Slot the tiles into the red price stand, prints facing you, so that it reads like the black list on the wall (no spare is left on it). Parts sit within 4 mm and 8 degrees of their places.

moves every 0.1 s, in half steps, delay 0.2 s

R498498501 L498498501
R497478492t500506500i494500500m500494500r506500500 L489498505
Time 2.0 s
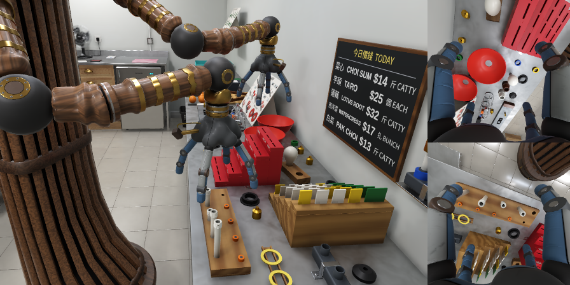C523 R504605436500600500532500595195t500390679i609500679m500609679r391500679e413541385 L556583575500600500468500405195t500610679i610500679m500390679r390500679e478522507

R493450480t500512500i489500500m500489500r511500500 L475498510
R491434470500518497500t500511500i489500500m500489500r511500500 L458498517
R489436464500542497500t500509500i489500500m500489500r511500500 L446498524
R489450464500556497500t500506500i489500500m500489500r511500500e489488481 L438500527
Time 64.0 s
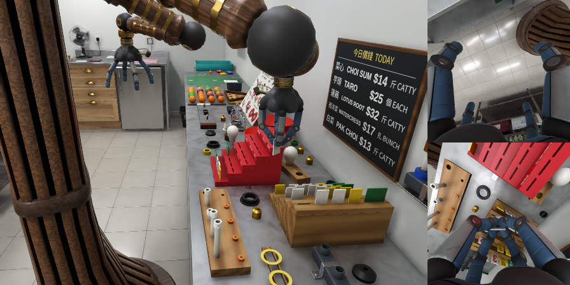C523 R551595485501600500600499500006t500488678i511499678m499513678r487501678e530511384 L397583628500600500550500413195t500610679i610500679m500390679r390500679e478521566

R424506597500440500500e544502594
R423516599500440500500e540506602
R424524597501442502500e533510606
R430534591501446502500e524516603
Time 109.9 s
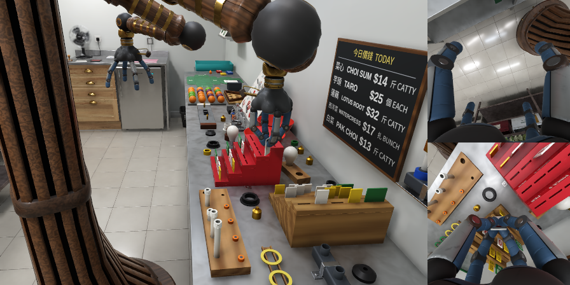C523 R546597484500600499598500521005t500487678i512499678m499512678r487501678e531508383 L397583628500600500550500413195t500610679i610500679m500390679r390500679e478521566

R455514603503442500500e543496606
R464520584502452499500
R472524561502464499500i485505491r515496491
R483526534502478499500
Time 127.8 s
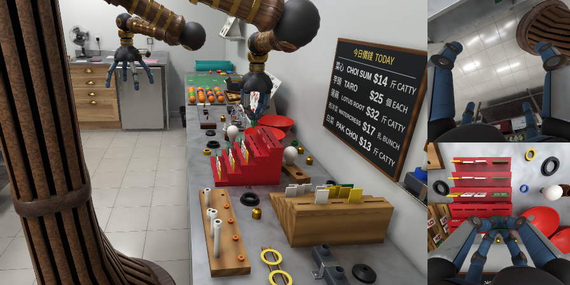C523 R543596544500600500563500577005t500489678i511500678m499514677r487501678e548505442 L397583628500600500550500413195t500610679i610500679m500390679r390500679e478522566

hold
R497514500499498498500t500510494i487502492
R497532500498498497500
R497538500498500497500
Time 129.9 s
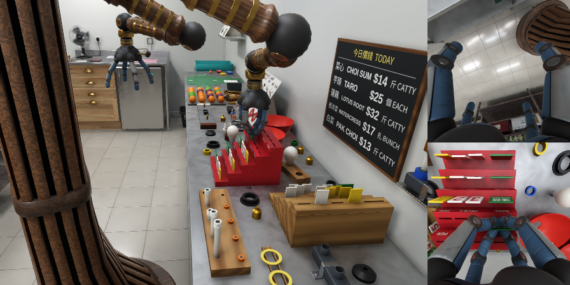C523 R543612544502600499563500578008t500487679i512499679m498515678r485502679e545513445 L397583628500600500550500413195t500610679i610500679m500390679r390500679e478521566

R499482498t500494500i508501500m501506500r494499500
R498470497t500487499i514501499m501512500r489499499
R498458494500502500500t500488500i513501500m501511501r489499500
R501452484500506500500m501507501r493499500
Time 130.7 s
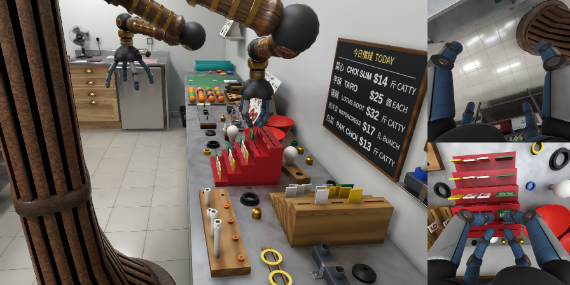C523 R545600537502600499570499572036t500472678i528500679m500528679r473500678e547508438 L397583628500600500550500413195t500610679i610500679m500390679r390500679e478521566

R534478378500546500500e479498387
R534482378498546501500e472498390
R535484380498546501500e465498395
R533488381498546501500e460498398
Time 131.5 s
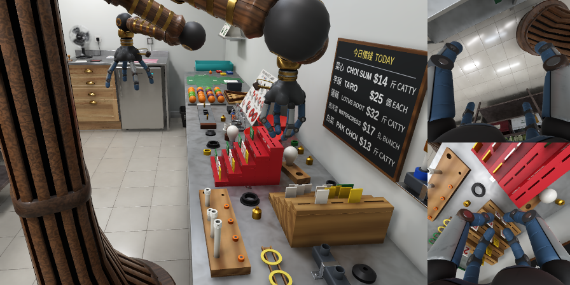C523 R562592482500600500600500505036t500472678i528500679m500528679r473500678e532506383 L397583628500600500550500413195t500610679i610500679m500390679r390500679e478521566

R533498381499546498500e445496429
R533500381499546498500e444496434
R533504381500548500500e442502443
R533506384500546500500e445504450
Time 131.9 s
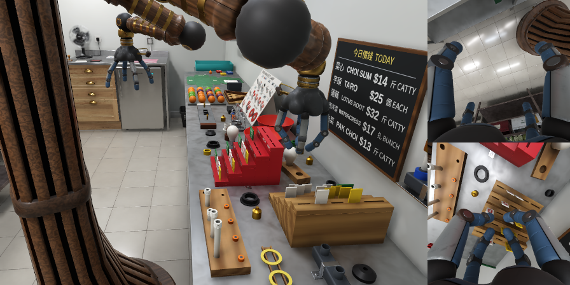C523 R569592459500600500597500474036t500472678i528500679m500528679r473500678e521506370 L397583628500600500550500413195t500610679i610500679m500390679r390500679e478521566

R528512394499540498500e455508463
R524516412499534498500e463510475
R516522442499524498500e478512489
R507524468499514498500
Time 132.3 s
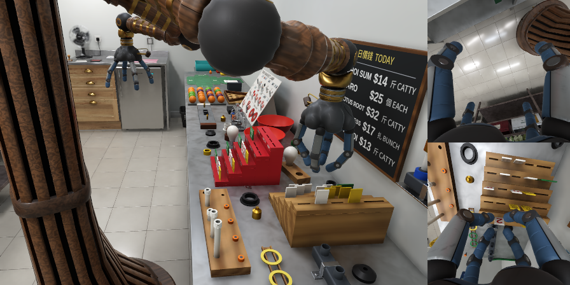C523 R577595432500600500581501441036t500472678i528500679m500528679r473500678e506507356 L397582628500600500550500413195t500610679i610500679m500390679r390500679e478521566

R502514489
R499502498
hold
hold
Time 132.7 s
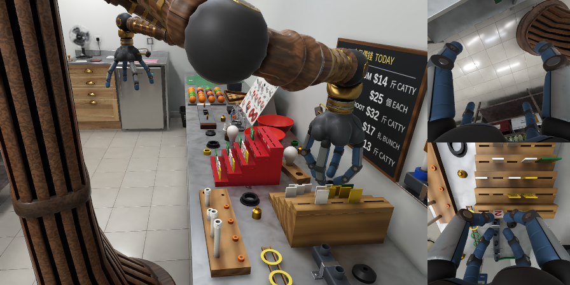C523 R578598427500600500577500436036t500472678i528500679m500528679r473500678e504509356 L397583628500600500550500413195t500610679i610500679m500390679r390500679e478521566

hold
hold
R496514501t500503500i496500500m500497500r503500500
R494532502t500504500i495500500m500495500r504500500
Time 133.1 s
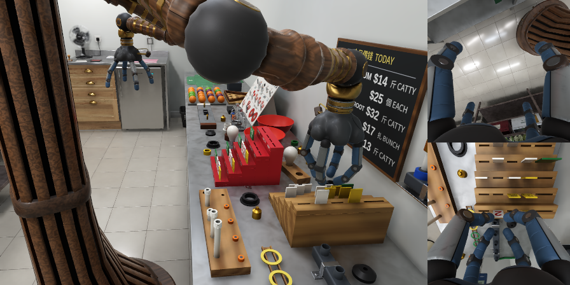C523 R578598427500600500577500436036t500472678i528500679m500528679r473500678e504509356 L397583628500600500550500413195t500610679i610500679m500390679r390500679e478521566

R494544502t500504500i495500500r504500500
R496544501500500500500t500504500i494500500m500495500r504500500
R496536501t500504500i494500500m500495500r504500500e502516510
R496526501t500504500i494500499m500495500r504500500e506508508
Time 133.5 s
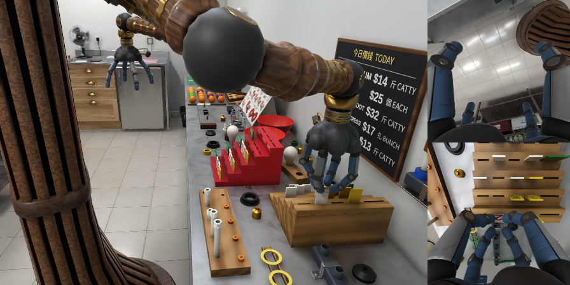C523 R578607428500600500577500436027t500477679i523500679m500523679r477500679e503514358 L397583628500600500550500413195t500610679i610500679m500390679r390500679e478521566

R497514502t500504500i494500499m500495500r505500500
R497504502t500504500i494500500m500495500r505500500
Rt500504500m500495500r505500500
Rt500504500i495500500m500494500r505500500
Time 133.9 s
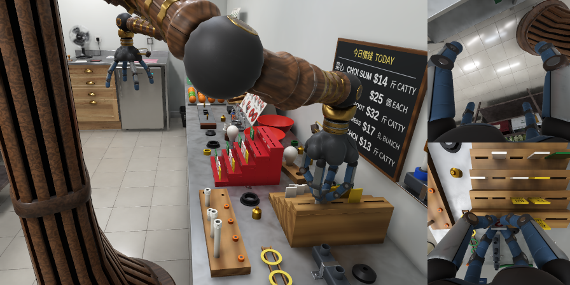C523 R578611428500600500577500436017t500481679i516500679m500518679r481500679e504515358 L397583628500600500550500413195t500610679i610500679m500390679r390500679e478522566

Rt500504500i499500499m500499499r505500500
Rt500505500m500500499r501500500
R497494500t500503498i492500496m500492496r507500496
R497488500t500507495i484500492m500484492r513499492
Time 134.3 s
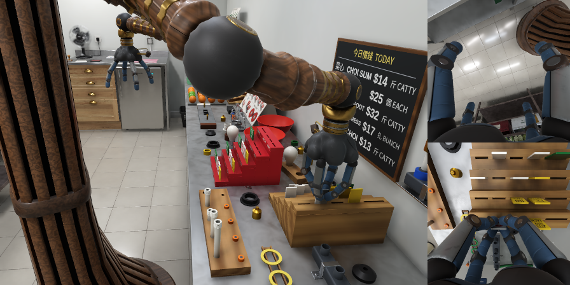C523 R577611428500600500577500436011t500485679i514500680m500516680r485500680e503515358 L397583628500600500550500413195t500610679i610500679m500390679r390500679e478521566

R497478502t500510492i480501488m501479488r519499488
R497468502i482502490m502482490r517499490
R496456505500498500500t500510494i483503490m502484490r516499490
R492446516500494500500
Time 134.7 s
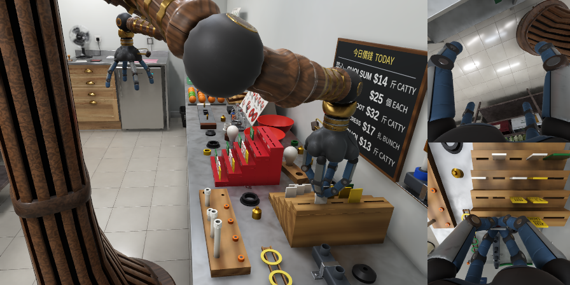C523 R577608428500600500577500436006t500487678i511499678m499512678r487501678e503514358 L397583628500600500550500413195t500610679i610500679m500390679r390500679e478521566

R482448547500480500500i484503490r516498490e530472508
R472454581500464500500e546474524
R465462606498454501500e557482538
R461470618500448500500e563488551
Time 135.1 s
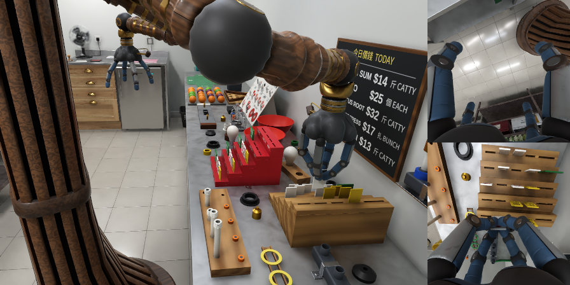C523 R574597437500600500586500449006t500487678i511498678m499512678r487500678e508508358 L397582628500600500550500413195t500610679i610500679m500390679r390500679e478522566

R459476622501446502500i484504490m503485491e567490560
R456478622501446502500e570488568
R457482623500446500500e570492578
R457486623500446500500e567494585
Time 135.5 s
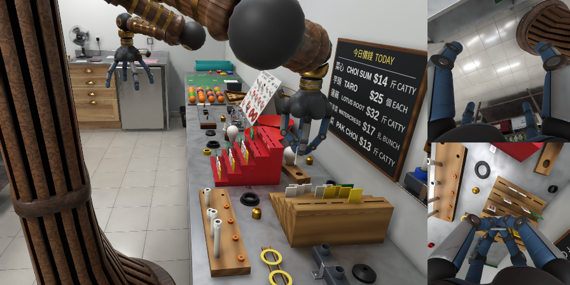C523 R567592461500600500598500482006t500487678i511499678m499512678r487500678e518506367 L397583628500600500550500413195t500610679i610500679m500390679r390500679e478521566

R456488624501446502500e565494592
R456492624503444500500i484505490m504485491r516497490e560496599
R458496625502444499500e555498606
R457498623500446500500e551498614
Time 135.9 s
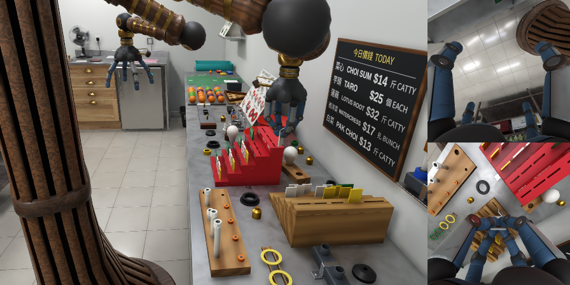C523 R558589488500600499597501524006t500487678i511499678m499512678r487500678e533504385 L397583628500600500550500413195t500610679i610500679m500390679r390500679e478521566

R458502620501446502500e543498616
R459508615503448500500e532500612
R466514597502458499500e522504600
R473520576502468499500e512510580
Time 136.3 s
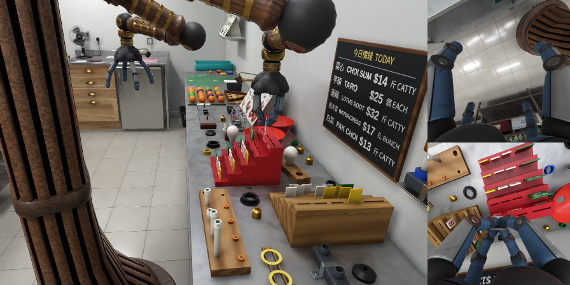C523 R549590515499600499579501562006t500487678i511499678m499512678r487500678e544503409 L397583628500600500550500413195t500610679i610500679m500390679r390500679e478522566

R482524544502480499500i484506490m505485491r516496490e503514549
R491524519502490499500e499512523
R497514502
hold
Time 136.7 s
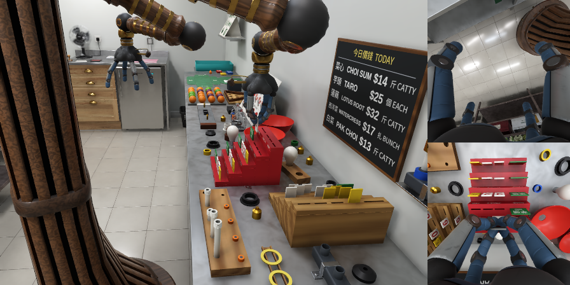C523 R544595529500600499564501577006t500487678i511499678m499512678r487500678e548504427 L397583628500600500550500413195t500610679i610500679m500390679r390500679e478522566

hold
hold
hold
R498502501r516495490
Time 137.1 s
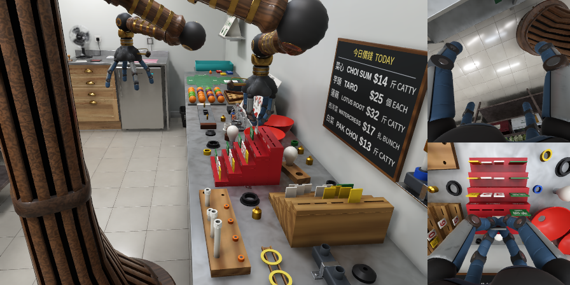C523 R544596529500600500563500577006t500487678i511499678m499512678r487500678e547505427 L397583628500600500550500413195t500610679i610500679m500390679r390500679e478521566

R498518501503498500500
R499534498504496502500
R500540497
R499536498i484507490m506486491r516494490
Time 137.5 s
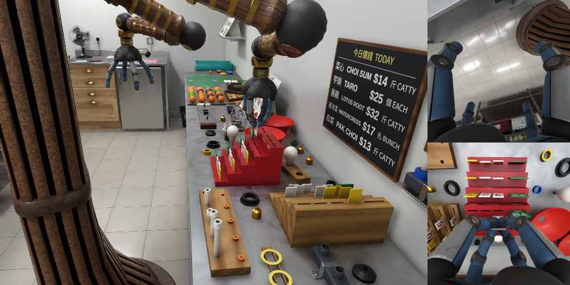C523 R544599530499600501562500578006t500487678i511499678m499512678r487500678e547506427 L397583628500600500550500413195t500610679i610500679m500390679r390500679e478521566

R496530498
R497522500
R498518501
R497516500e499504508
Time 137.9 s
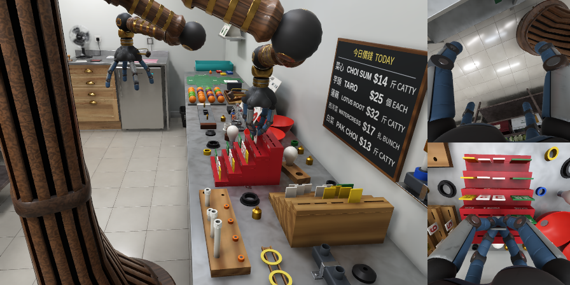C523 R545607529499600501562500579006t500487678i511499678m499512678r487500678e545511427 L397583628500600500550500413195t500610679i610500679m500390679r390500679e478521566

R497516500
R497516500
R496510498t500511493i484508490m507486492
R497502500
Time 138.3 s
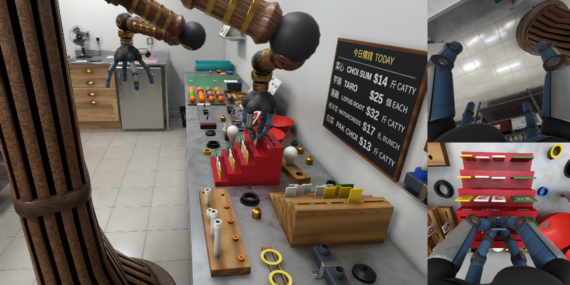C523 R545612529499600501562500578006t500487678i511499678m499512678r487500678e544513428 L397583628500600500550500413195t500610679i610500679m500390679r390500679e478521566

hold
hold
Rt500508496i488504493m504489494r512496493
R499500498t500503499i496502498m502496498r504498498
Rt500499500i501500500m500501500r499500500
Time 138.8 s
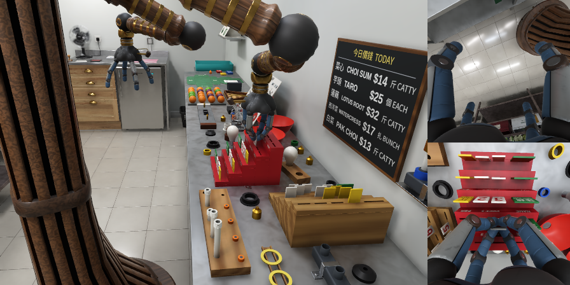C523 R544612529499600501562500578006t500487677i511499678m499512678r487500678e544513428 L397583628500600500550500413195t500610679i610500679m500390679r390500679e478521566

R497498500m500501500r499500500
Rt500498500i502501500m500502500r498499500
R497496500t500498499i502501499m501502499r498499499
R499484498t500494500i508501500m501507500r494499500
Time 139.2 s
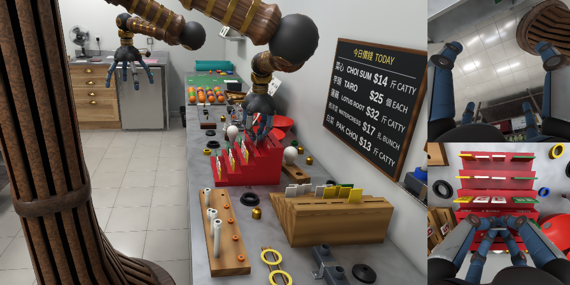C523 R544612529499600501562500578009t500485678i513498679m498514679r485501678e544513428 L397583628500600500550500413195t500610679i610500679m500390679r390500679e478521566

R499470498t500486500i516501500m502515500r486499500
R499454496500504500500t500488501m501513501r488500501
R504446488500512500500t500494501i509501501m501508501r492500501e510476486
R518450463500532500500i503501501e503480463
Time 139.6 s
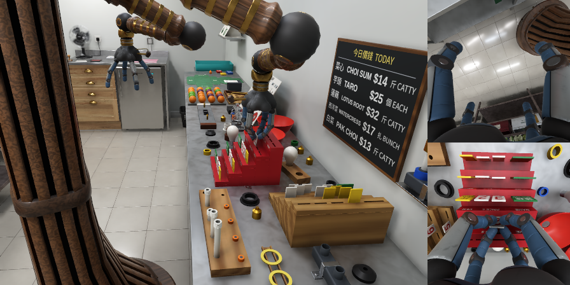C523 R545609529499600502562499579022t500479678i519499678m499520678r480500678e544512427 L397583628500600500550500413195t500610679i610500679m500390679r390500679e478521566

R531464436498554501500e491496438
R540482421498568501500i499500500e479510429
R542498414500572500500e473520426
R544510413500574500500e468524430
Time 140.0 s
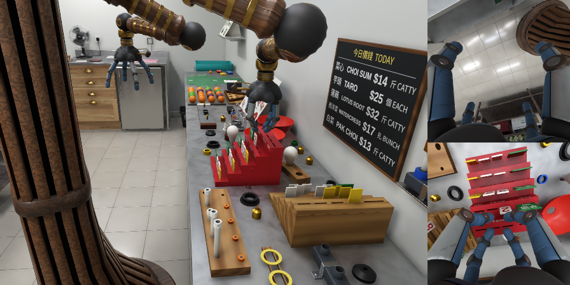C523 R550598520499600502583500556036t500473679i528500679m500528679r472500679e543509414 L397583628500600500550500413195t500610679i610500679m500390679r390500679e478521566

R545518414497576500500e465528437
R545526414497576500500e461532444
R543536416497574500500e458536447
R542546417500574500500e454540456
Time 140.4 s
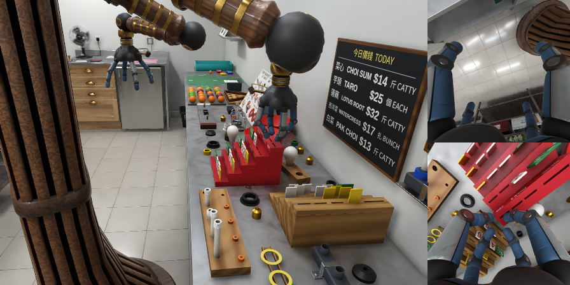C523 R559601503500600501600500509036t500472679i528500679m500528679r472500679e537514401 L397582628500600500550500413195t500610679i610500679m500390679r390500679e478521566

R541556420499572498500e456544465
R533564433497558500500e462542480
R523566452498542501500e470540496
R512554475499524498500e482528505
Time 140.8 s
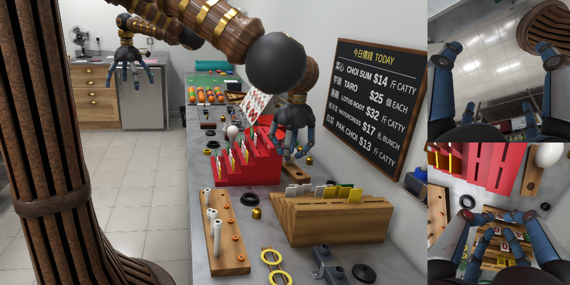C523 R570613482500600501586501449036t500473679i528500679m500528679r472500679e525525389 L397583628500600500550500413195t500610679i610500679m500390679r390500679e478522566

R503540490
R499520498499502498500
hold
hold
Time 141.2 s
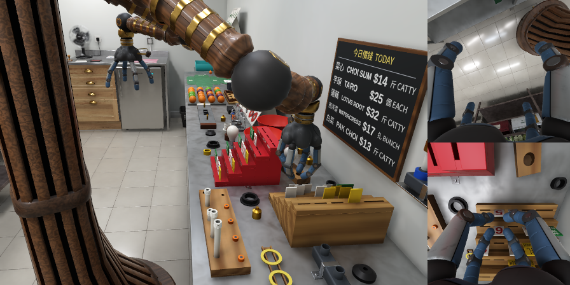C523 R573624477499600500577501436036t500473679i528500679m500528679r472500679e522529389 L397583628500600500550500413195t500610679i610500679m500390679r390500679e478521566

hold
hold
R497498502
hold
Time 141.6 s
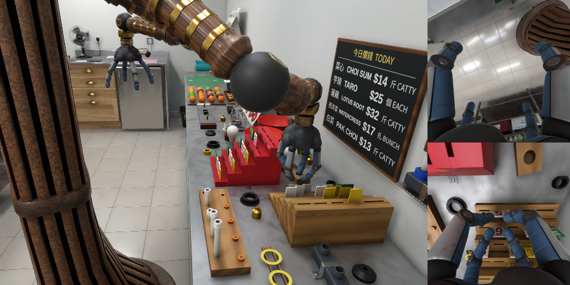C523 R573624477500600500576500436036t500473679i528500679m500528679r472500679e521529389 L397583628500600500550500413195t500610679i610500679m500390679r390500679e478521566

R496498505
hold
hold
hold
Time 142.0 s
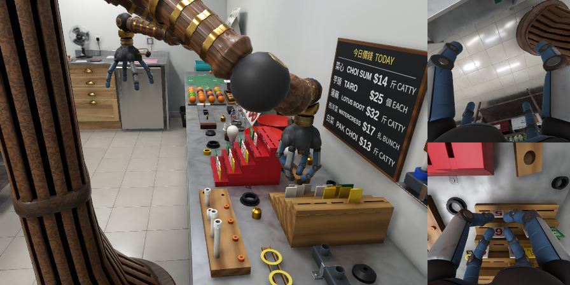C523 R573624477500600500577500436036t500473679i528500679m500528679r472500679e522529390 L397583628500600500550500413195t500610679i610500679m500390679r390500679e478521566

hold
hold
hold
hold
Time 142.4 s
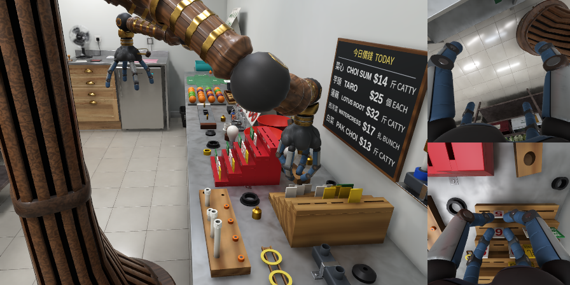C523 R573624477500600500577500436036t500473679i528500679m500528679r472500679e522530390 L397583628500600500550500413195t500610679i610500679m500390679r390500679e478521566

R497514500502498499500t500505500i495500500m500495500r505500500
R497532500
R496542501t500505500i495500500m500494500r505500500
R496544501t500505500i495500500m500494500r505500500e500516517
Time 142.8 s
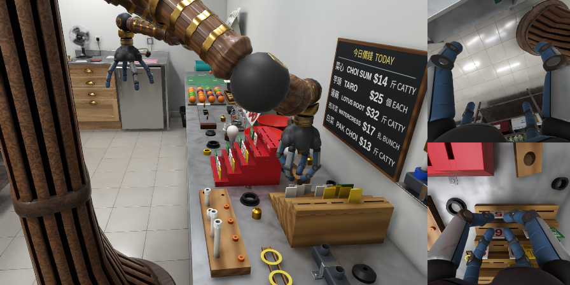C523 R573626477500600500577500436034t500473679i527500679m500528679r473500679e521530390 L397583628500600500550500413195t500610679i610500679m500390679r390500679e478521566

R498538501t500505500i495500500m500494500r505500500e502510516
R498526501t500505500i495500500m500494500r505500500
R497512500t500505500i494500500m500494499r506500500
R496504501t500505500i494500500m500494499r506500500
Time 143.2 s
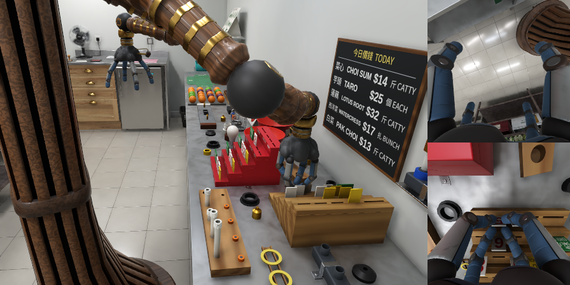C523 R573636477500600500577500436019t500481679i520500679m500520679r480500679e520534393 L397582628500600500550500413195t500610679i610500679m500390679r390500679e478521566

Rt500505500i494500500m500494500r506500500
Rt500501500i494500500m500499500r506500500
Rt500503498i495500497m500495497r505500497
Rt500507495i489500492m500489492r511499492
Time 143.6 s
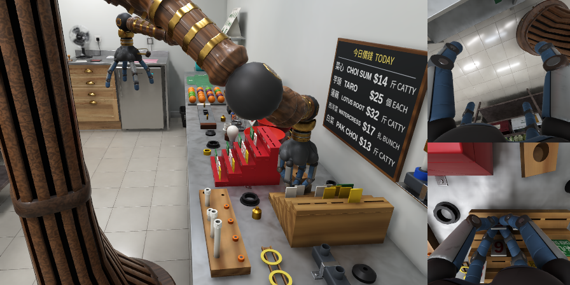C523 R573637477500600501577500436010t500486679i515500680m500515680r485500680e519534393 L397583628500600500550500413195t500610679i610500679m500390679r390500679e478521566

R497496500t500512493i484501489m501482489r517499489
R497488500t500512493i484501490r517499489
R497478500i485502491r516498490
R497466502
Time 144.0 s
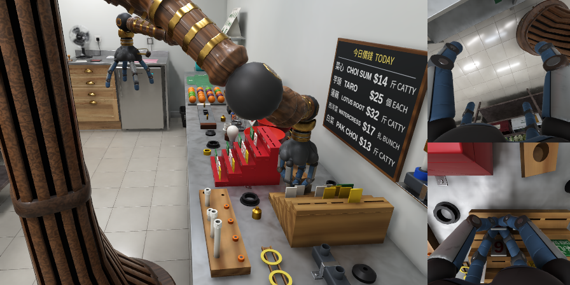C523 R573637477500600501577500436006t500487678i512499678m499513678r487501678e519534393 L397583628500600500550500413195t500610679i610500679m500390679r390500679e478521566

R497442502500498500500m502485491
R493420505500494500500r516497491e520466486
R487398516500482500500e531450488
R476386532500466500500e539442497
